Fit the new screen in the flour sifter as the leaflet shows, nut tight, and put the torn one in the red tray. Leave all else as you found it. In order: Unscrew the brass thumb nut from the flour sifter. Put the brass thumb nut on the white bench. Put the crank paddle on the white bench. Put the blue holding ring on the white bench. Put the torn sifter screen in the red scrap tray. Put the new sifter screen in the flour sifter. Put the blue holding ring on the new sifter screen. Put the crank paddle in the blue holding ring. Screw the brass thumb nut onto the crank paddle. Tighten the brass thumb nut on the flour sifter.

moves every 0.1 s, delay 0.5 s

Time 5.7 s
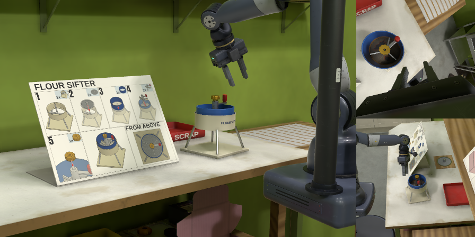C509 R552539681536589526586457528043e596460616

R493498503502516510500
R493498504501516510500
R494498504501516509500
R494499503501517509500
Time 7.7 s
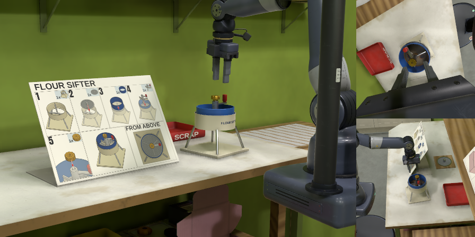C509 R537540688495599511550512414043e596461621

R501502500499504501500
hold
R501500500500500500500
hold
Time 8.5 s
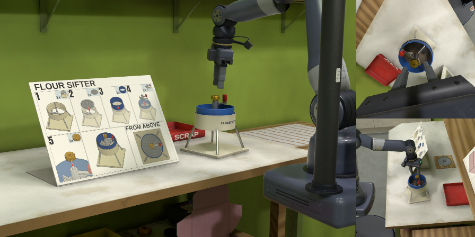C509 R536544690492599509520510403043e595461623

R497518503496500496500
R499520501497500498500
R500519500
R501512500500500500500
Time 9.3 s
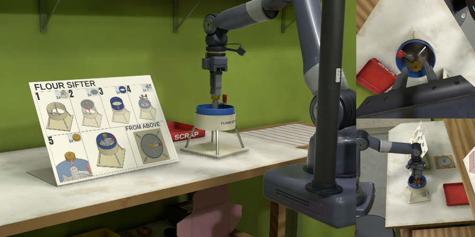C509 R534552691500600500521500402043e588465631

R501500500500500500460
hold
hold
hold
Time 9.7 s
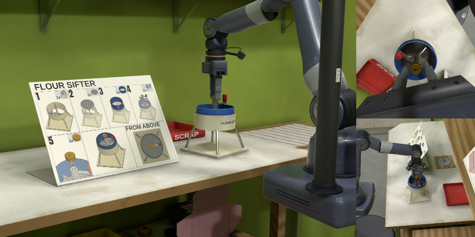C509 R534554692500600500521500402041e587466632

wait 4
R501499500
hold
hold
R502499500500477500500
R502498500500454500500
R502498500500445500500
R502499500500444500500
R501499500500444499500
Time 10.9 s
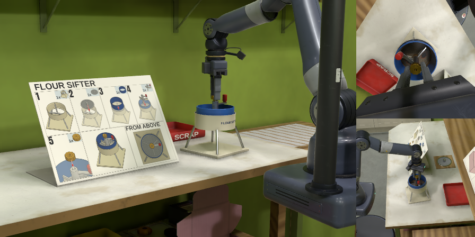C509 R534555691500600500521500402029e587466632

R501498500500445499500
R501498500500444499500
R502498500500445499500
R502499500500445499500
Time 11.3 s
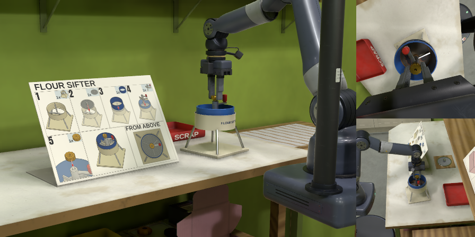C509 R534555691500600500568500426029e587465632

R502499500500445499500
R502499500500445499500
R502499500500446499500
R502498500500445499500
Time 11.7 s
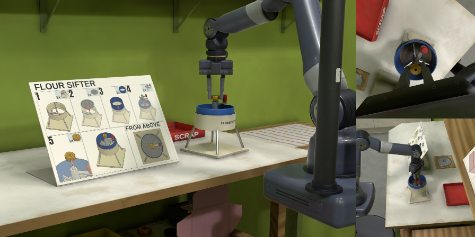C509 R534555691499600500600501501029e587465632

R502498500500445499500
R502499500501444499500
R501499500501444499500
R501499500501444499500
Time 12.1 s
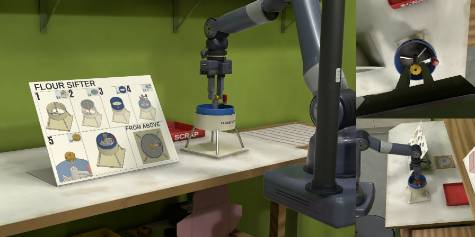C509 R534555692499600500558501581029e587465632

R501499500501445499500
R502498500501444499500
R502498500500444499500
R502499500500444499500
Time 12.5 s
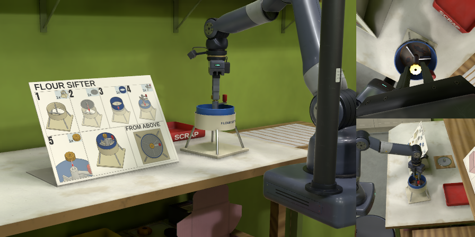C509 R534554691499600499491500600029e587465632

R502498500500445499500
R502498500500445499500
R502497500500449499500
R502497500500467499500
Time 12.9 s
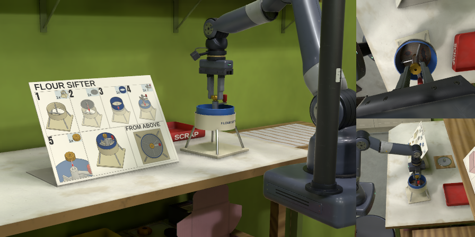C509 R534554692500600500414500551029e587465632

hold
hold
hold
R501499500500500500500
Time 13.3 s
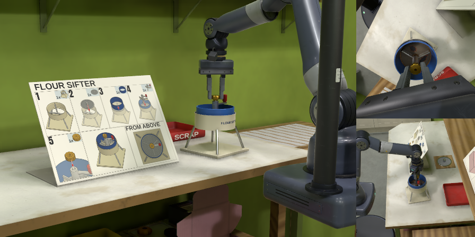C509 R534554692500600500402499481029e587465632

hold
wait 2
R501499500500500500510
R501499500500500500508
hold
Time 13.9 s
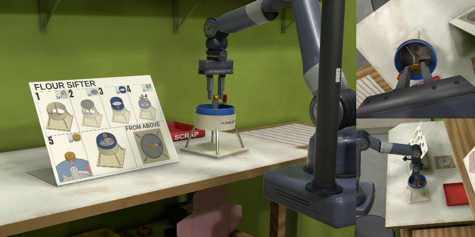C509 R534554692499600500412499453029e587465632

R501500499
R501499499500509500500
R501498500501530500500
R501498500501547500500
R501499499500555500500
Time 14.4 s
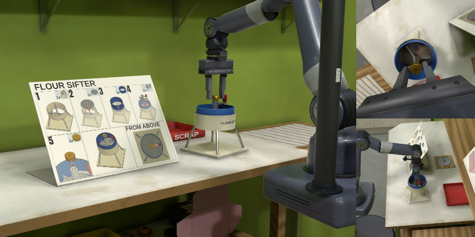C509 R534554692499600500412499453037e587465632

R502499500500555500500
R501500500500555500500
R501500500500555501500
R501499499500555501500
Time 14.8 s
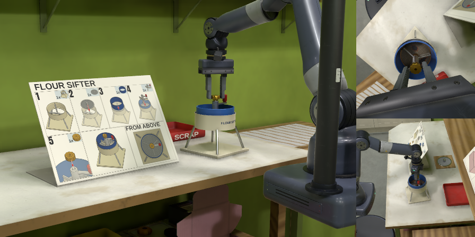C509 R534554692500600500400500491037e587465632

R501499499500555500500
R501500500500555500500
R501500500500556500500
R501499500500555501500
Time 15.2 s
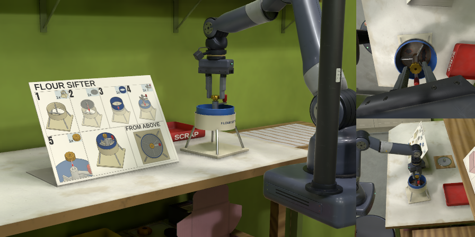C509 R534554692500600500426500567037e587465632

R501499500501554501500
R501500500501555500500
R501500499500555500500
R501500500500556501500
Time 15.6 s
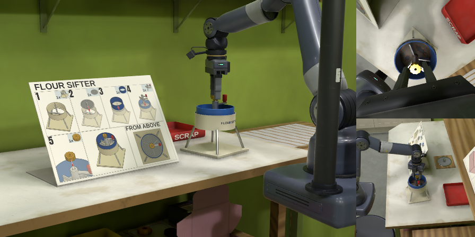C509 R534554692500600500490500600037e587465632

R501499500500555501500
R501499500500555500500
R501500499500555500500
R501500499500554501500
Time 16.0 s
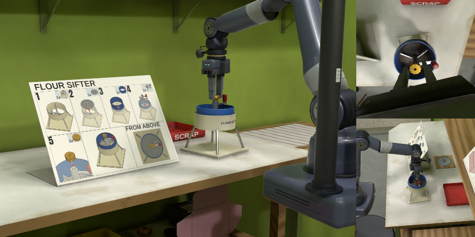C509 R534554692500600500574500568037e587465632

R501499500501555501500
R501499500501556500500
R501500500500555500500
R501500500500554501500
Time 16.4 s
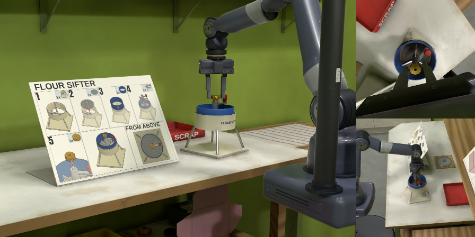C509 R534554692500600500600500501037e587465632

R501499500501555501500
R501499499501556500500
R501500499500556500500
R501500500500556501500
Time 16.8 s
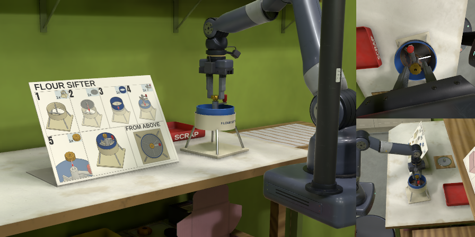C509 R534554692500600500569500427037e587465632

R501499500500546501500
R501499500500525500500
hold
R501500499500501500500
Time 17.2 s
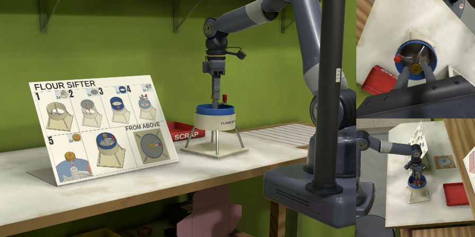C509 R534554692500600500493500400037e587465632

R501499499500500500463
hold
hold
hold
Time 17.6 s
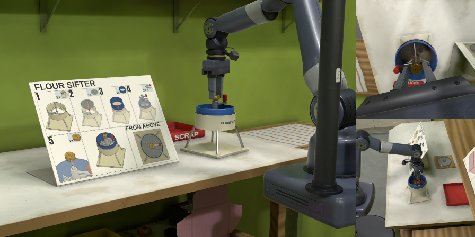C509 R534554692500600500443500418037e587466632

R501500501501491500500
R501499501500470500500
R501499501500452500500
R501499500500446500500
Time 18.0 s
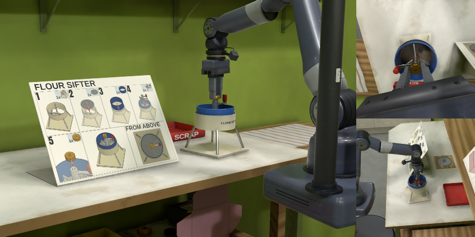C509 R534554691500600499443500418029e587465632

R501499500500445500500
R501499500500446500500
R501499500500444500500
R501499500500444500500
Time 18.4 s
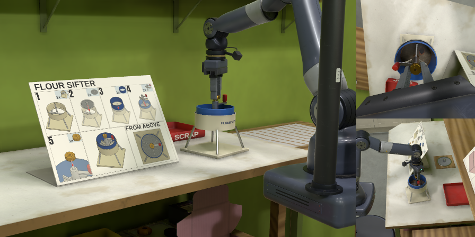C509 R534554691500600500469500405029e587465632

R501499499500445499500
R501499499500445499500
R502499499499445499500
R502499499499445499500
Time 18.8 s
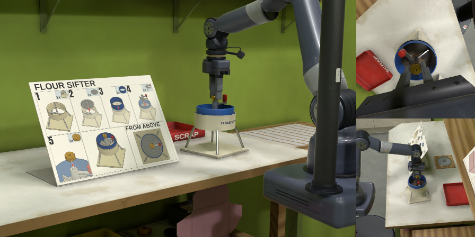C509 R534554692500600500549500413029e587465632

R502499499500445499500
R502499499500444499500
R502499499500444498500
R502499499500445498500
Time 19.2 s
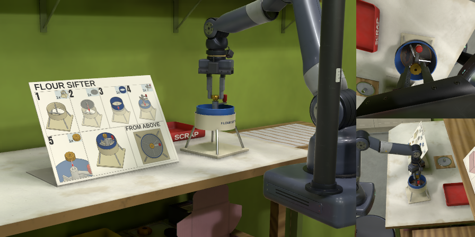C509 R534554692499600500599501487029e587465632

R503500499500445499500
R503500499500445499500
R503499500500445499500
R503499500500445499500
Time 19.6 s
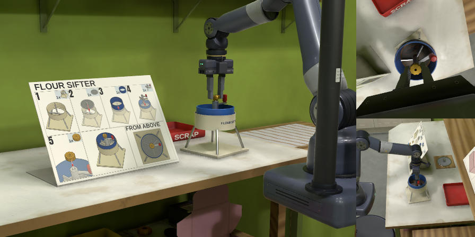C509 R534554692499600500583501556029e587465632

R503499500501445499500
R503500500501445499500
R503500500500445499500
R503499500501445499500
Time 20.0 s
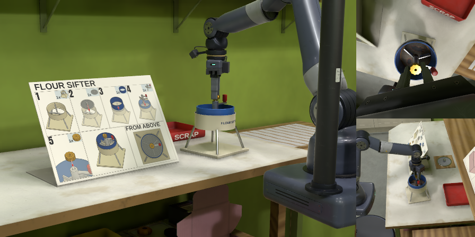C509 R533554692499600499514501599029e587465632

R503499501501445499500
R503499501500444499500
R502499501500445499500
R502499501500445499500
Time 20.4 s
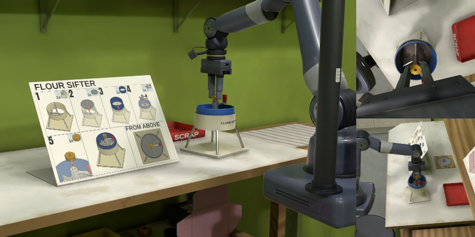C509 R534554691499600499437500578029e587465632

R502498501500453499500
R502498501501475499500
R502498501501492499500
hold
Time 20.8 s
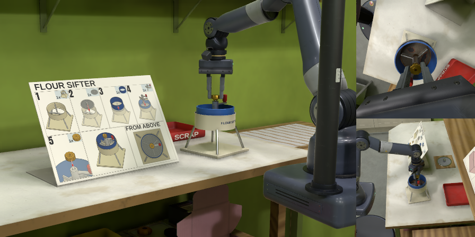C509 R534554691499600500400499506029e587465632

hold
R501499500500500500500
hold
hold
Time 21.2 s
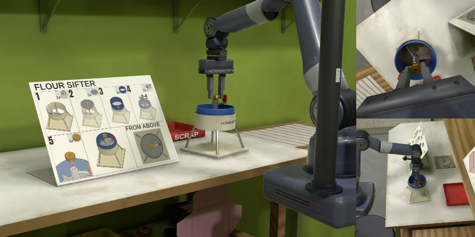C509 R534554691500600499411499454029e587465632

hold
R501499500500500500510
R501499500500500500508
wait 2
R501500500500506500500
R501499500501526500500
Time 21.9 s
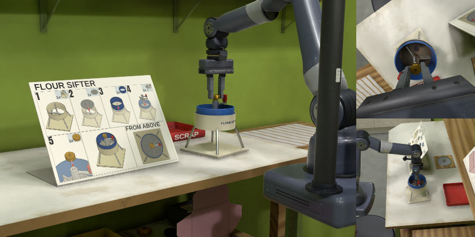C509 R534554691499600499412499453029e587465632

R501499500501545500500
R501499500500553500500
R501499500500555500500
R501499500500555500500
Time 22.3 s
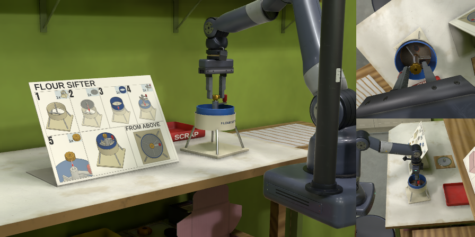C509 R534554691500600499411499454037e587465632

R501499499500555500500
R501500500500556500500
R501500500501556501500
R501500500501556501500
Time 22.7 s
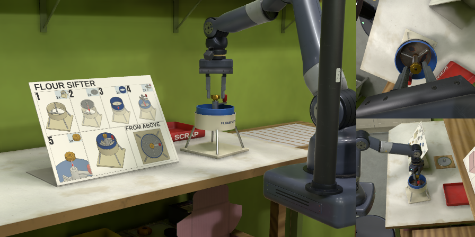C509 R534554692500600500402500518037e587465632

R501499499500555500500
R501499500500554500500
R501500500500556501500
R501500500500555501500
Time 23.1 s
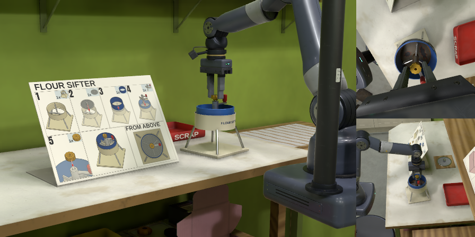C509 R534554692500600500447500585037e587465632

R501499500500555500500
R501499499500555500500
R501500499501556500500
R501500500501555501500
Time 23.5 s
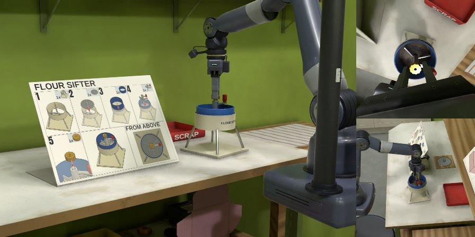C509 R534554692500600500537500593037e587465632

R501500500500556501500
R501499500500555501500
R501499500500555500500
R501499499500554500500
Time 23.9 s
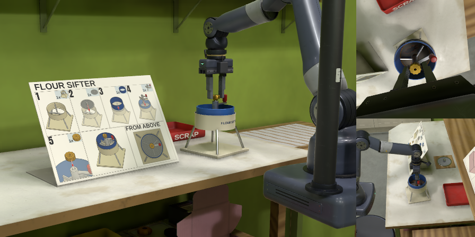C509 R534554692500600500589500546037e587465632

R501500499500556501500
R501500500501554501500
R501499500501555500500
R501499500500555500500
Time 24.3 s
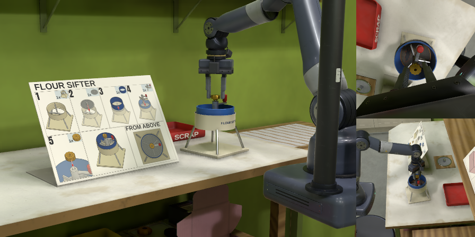C509 R534554692500600500590500456037e587465632

R501500500500556501500
R501500500500556500500
R501499499500550500500
R501499499501530500500
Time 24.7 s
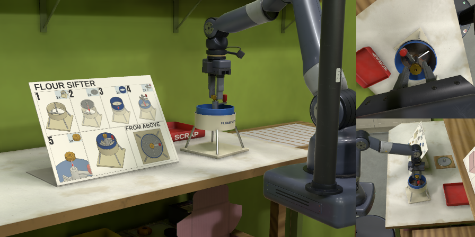C509 R534554692500600500538500407037e587465632

hold
R501500500500501500500
R501500500500500500463
hold
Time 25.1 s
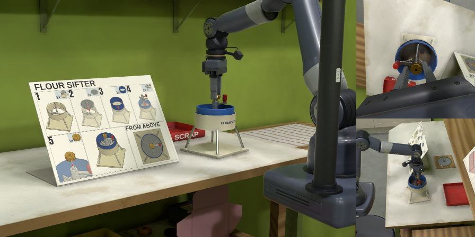C509 R534554692500600499457500409037e587465632

hold
hold
R501499500500494500500
R501499500500475500500
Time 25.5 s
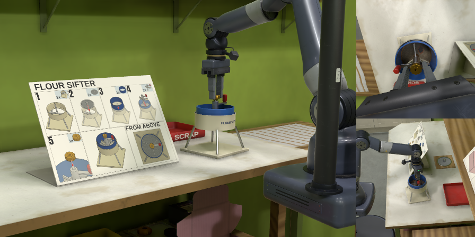C509 R534554692500600500442500418034e587465632

R501499500500455500500
R501499500500446500500
R501499500500445500500
R501499500499445499500
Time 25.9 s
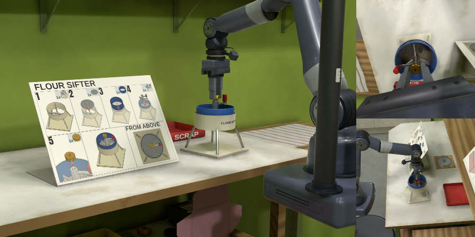C509 R534554691500600500445500416029e587465632

R501499500499444499500
R501499500500445500500
R501499500499444500500
R501499499499444499500
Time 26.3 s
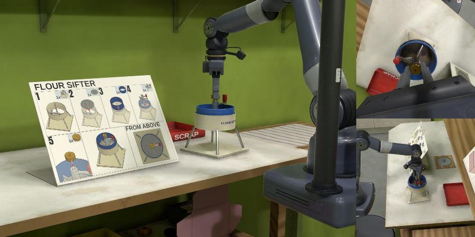C509 R534554692500600500515501401028e587465632

R502499499500445499500
R502499499500445499500
R502499499500445499500
R502499499500446499500
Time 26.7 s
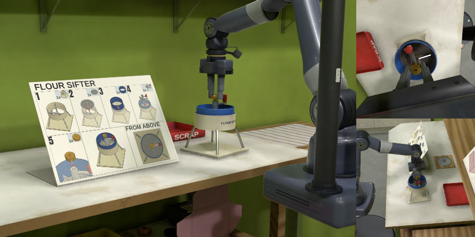C509 R534554692500600500577501436028e587465632

R502499499500446499500
R502499499500444499500
R502499499500445498500
R503499499500445498500
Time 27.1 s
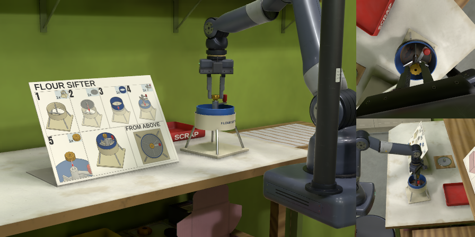C509 R534554692499600500597501525028e587465632

R503499500500445499500
R503499500500446499500
R503499500501446499500
R503499500500445499500
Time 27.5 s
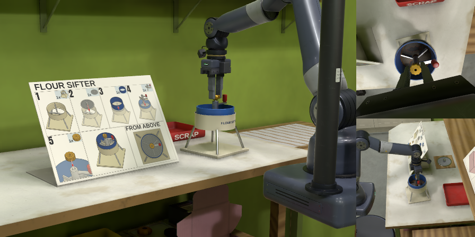C509 R534554692499600500557501582028e587465632

R503499500500445499500
R503499500500445499500
R503499500500444499500
R502499501500445499500
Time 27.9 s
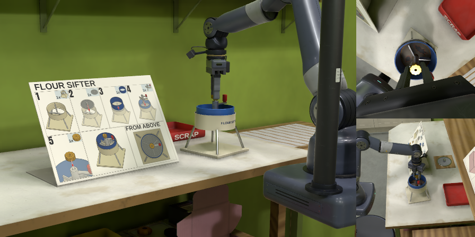C509 R534554691499600499478500597028e587465632

R502499501500446499500
R502498501500444499500
R502498501500449499500
R502498501501471499500
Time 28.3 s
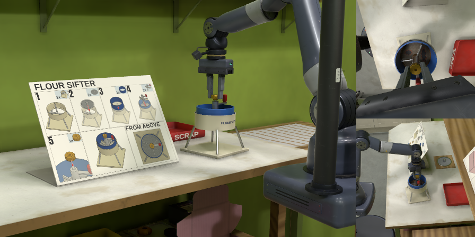C509 R534554691500600500413500549028e587465632

R502498501501491500500
hold
hold
R501499500500500500500
